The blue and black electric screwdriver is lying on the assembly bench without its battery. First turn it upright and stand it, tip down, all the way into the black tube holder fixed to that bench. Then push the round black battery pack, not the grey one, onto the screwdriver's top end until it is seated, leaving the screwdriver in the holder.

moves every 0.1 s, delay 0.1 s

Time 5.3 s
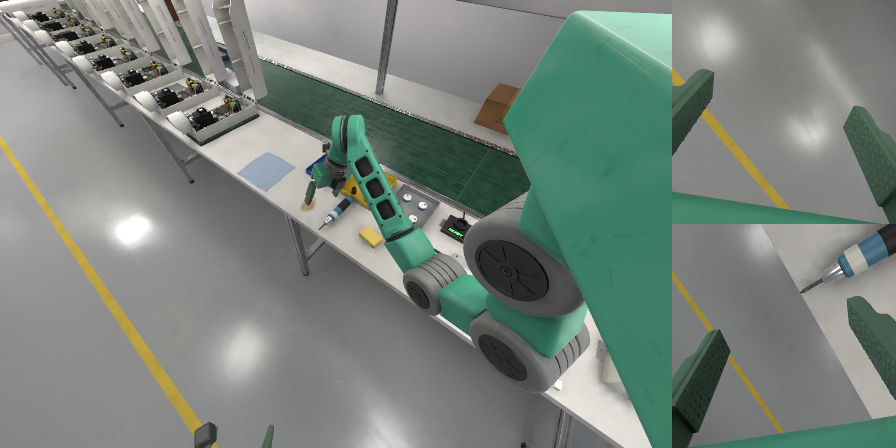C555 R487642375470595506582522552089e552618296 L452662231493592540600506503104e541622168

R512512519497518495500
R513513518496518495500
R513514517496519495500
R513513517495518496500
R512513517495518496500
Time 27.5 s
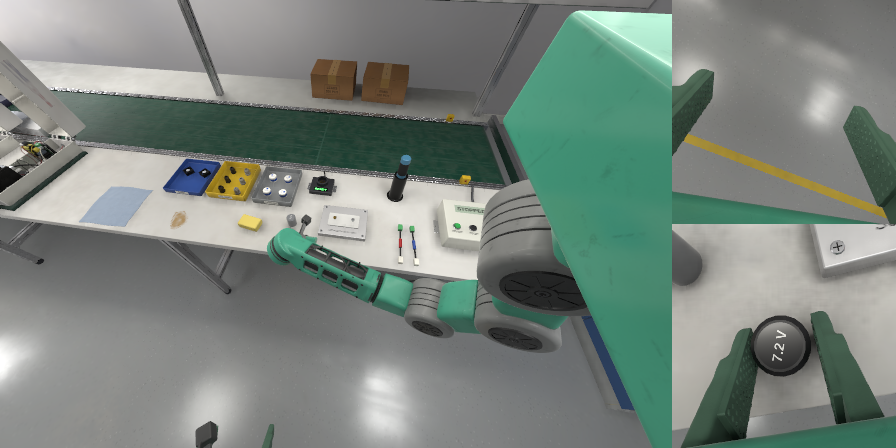C555 R472687362508582557599500486036e553632287 L452663231493592540600506503104e541622168

hold
R500498500
R500487500
R501472501e501493500 Le500501500
R503458503
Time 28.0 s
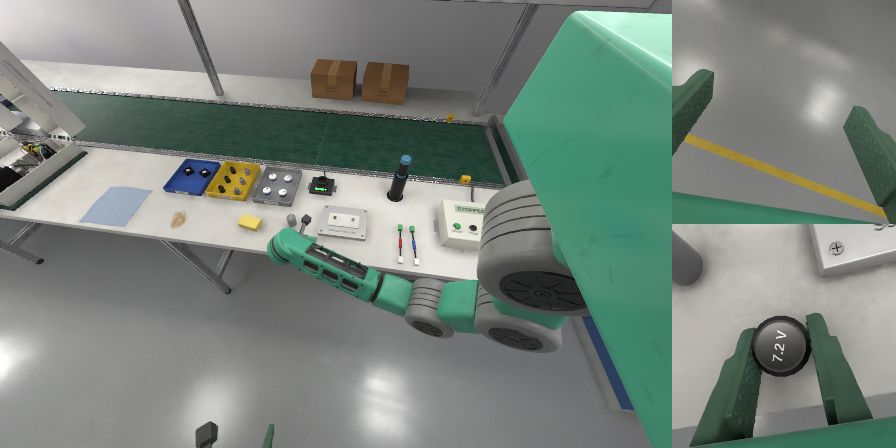C555 R472686362508582557599500486033e553632287 L452663231493592539600506503104e541622168

R509451506
R521454512
R533460518
R542467523
R544471525
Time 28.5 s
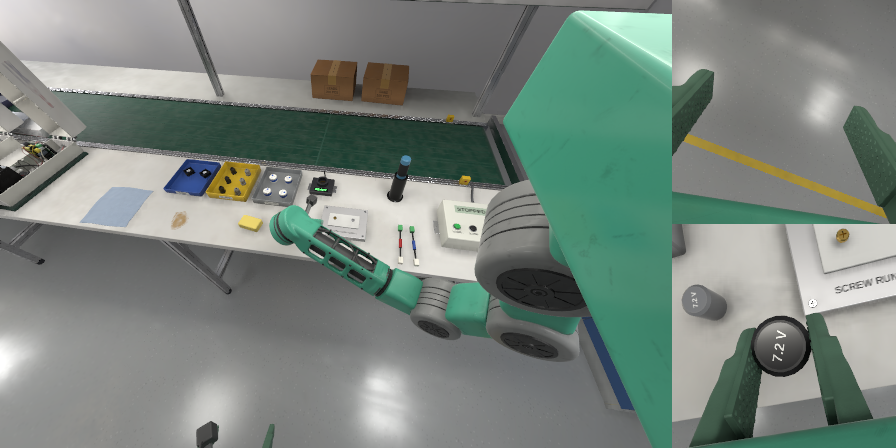C555 R479665366508582557599500487033e556629286 L452664231493592540600506503104e541623168

R546472527
R546472527
R546473526
R546473526
R546473526
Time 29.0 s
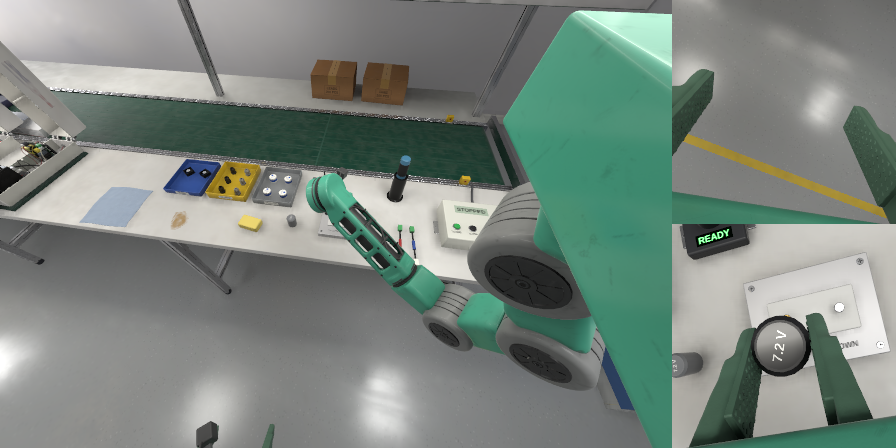C555 R501651379508582557599500487033e562627281 L452664231493592540600506503104e541623168

R547472527
R546474526
R547475527
R548478527
R549481528
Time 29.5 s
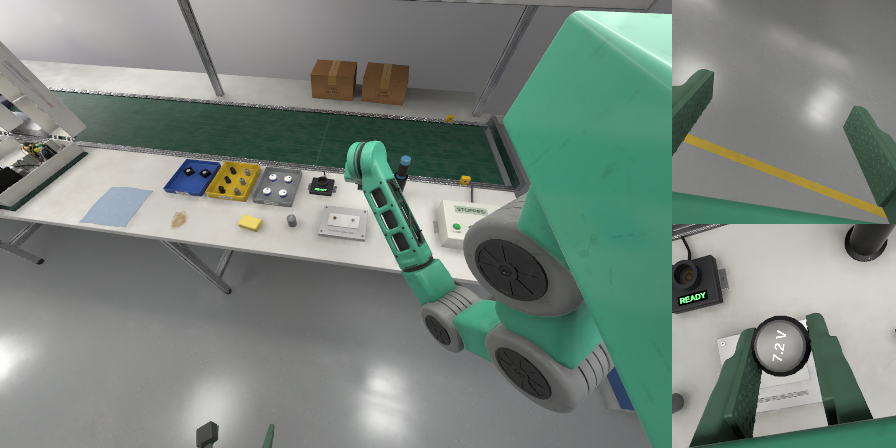C555 R524639393508582557599500487033e560626281 L452664231493592540600506503104e541623168

R550486528
R550490529
R550496528
R549499527
R541501523
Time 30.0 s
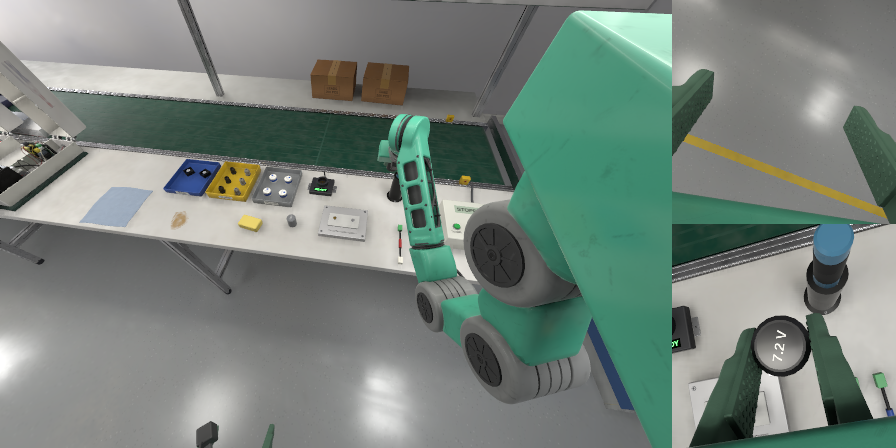C555 R548632407508582557599500487033e558625289 L452664231493592540600506503104e541623168

R530501517
R516501509
hold
R500500500
hold
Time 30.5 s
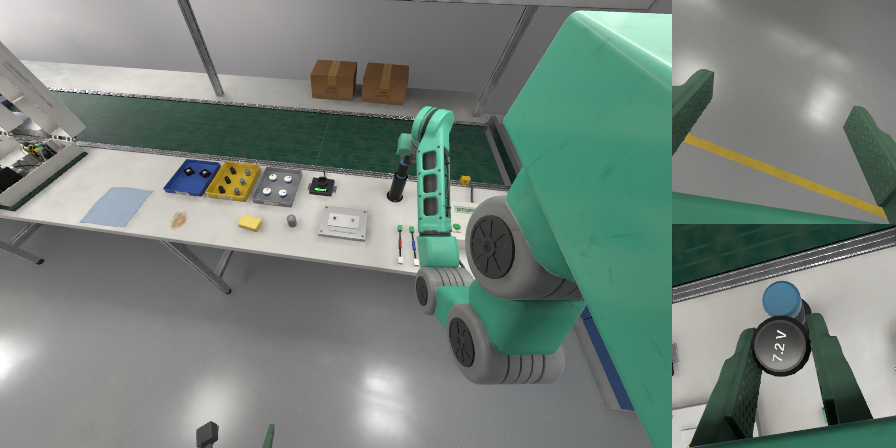C555 R561633414508582557599500486033e558624294 L452664231493592540600506503104e541623168

hold
R501500508e500504510 Le499505500
R502501516
R503501523
R503500524
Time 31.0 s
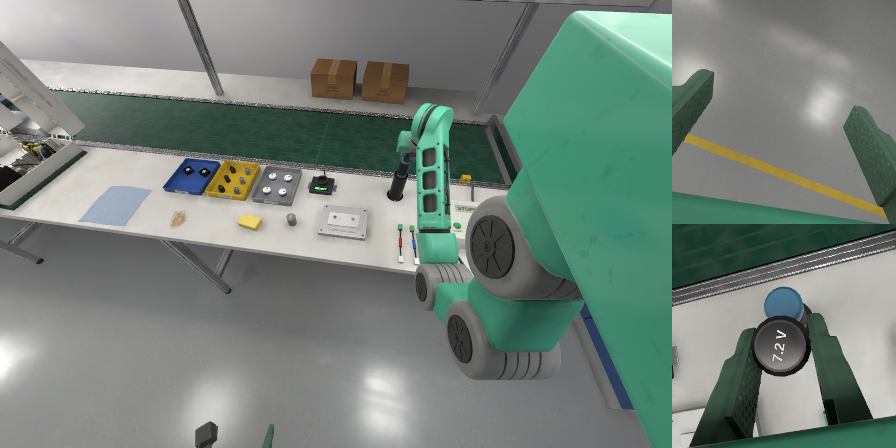C555 R561632417508582557599500486033e558624297 L452662231493592539600506503104e541623168

R502504518
R502506511
R501506505
R500507502
R500506500
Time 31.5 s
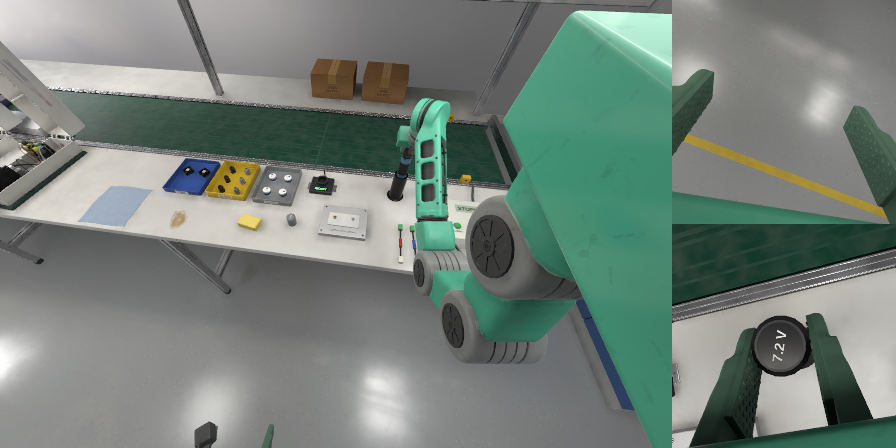C555 R562634425508582557599500486033e558623304 L452662231493592540600506503104e541623168

R500506500
R500507500
R499511500
R499513499
R499516499
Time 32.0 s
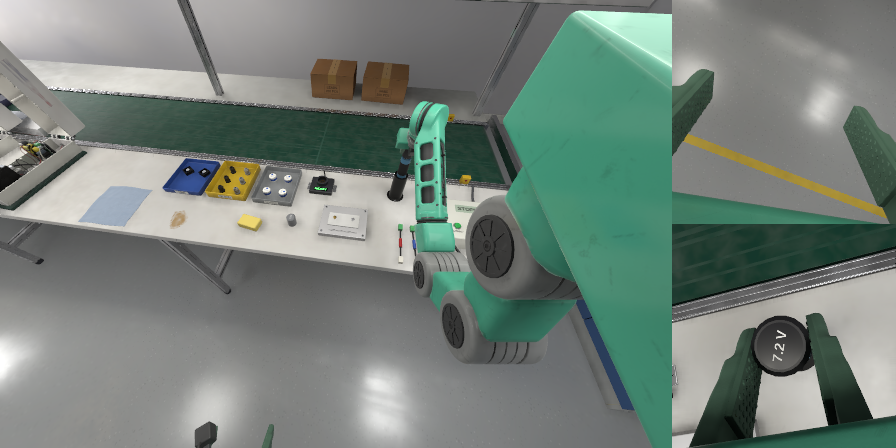C555 R562635425508582557599500486033e558624303 L452662231493592540600506503104e541623168

hold
hold
R499511499
R499505499
R499500499
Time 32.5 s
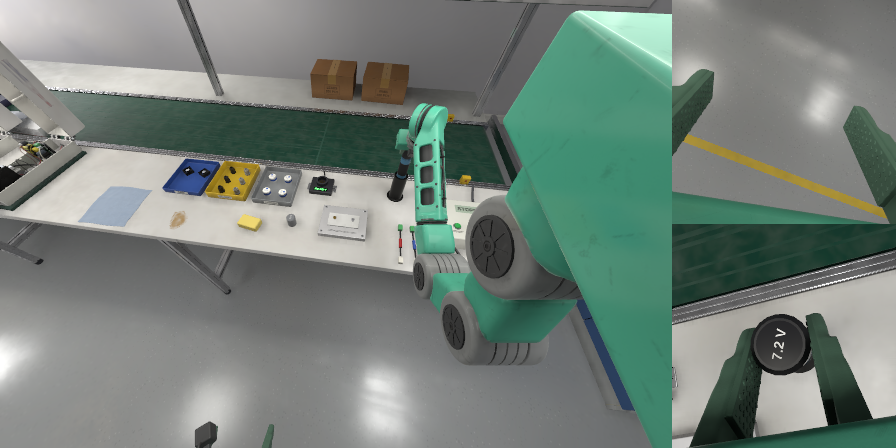C555 R562635425509581558599500486033e558624302 L452662231493592540600506503104e541623168

R499496499
R499494499
R499492499499500501500
R500494500
hold
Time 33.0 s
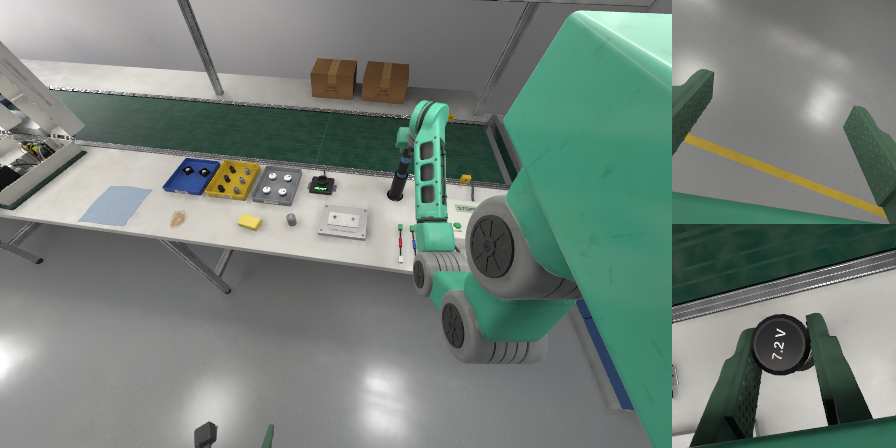C555 R562634425508581557599500486033e558624303 L452662231493592540600506503104e541623168

hold
hold
R499502499
R499505499
R499505499
hold
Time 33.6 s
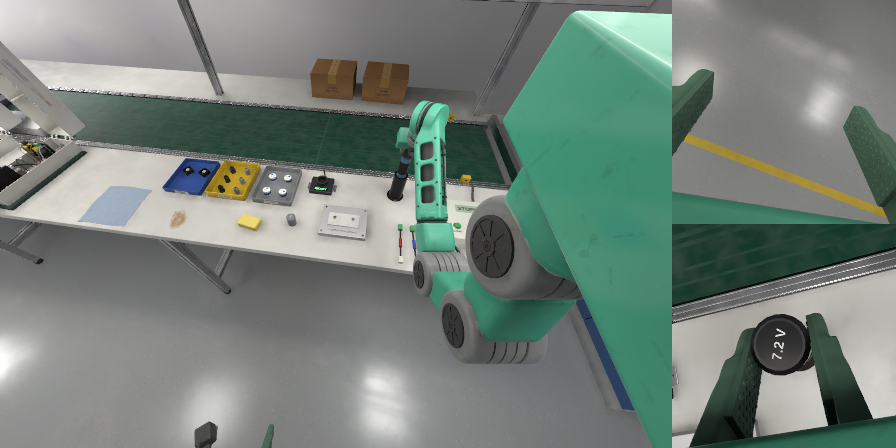C555 R562635425508581557599500486033e558624303 L452662231493592540600506503104e541623168

hold
hold
R500500500499500501537
hold
hold
hold
